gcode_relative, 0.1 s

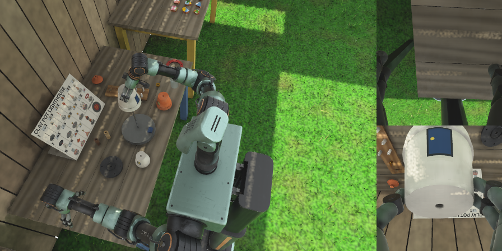R 525 -408 403, 43 4 -90, -7 100 1, 79, tips 0 -49 145, 12 49 147, -12 46 147. L 600 158 213, 0 0 -100, 0 -100 0, 126, tips 0 75 145, 12 -74 147, -12 -74 147. Base. Camera 38 290 1444, 12 -48 -87, -97 -24 0

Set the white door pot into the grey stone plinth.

T1 G91 G1 X0.4 Y0.1 Z-16.9 A0.0 B0.0 C0.0 S64.2
T2 G91 G1 X0.4 Y0.0 Z-0.3
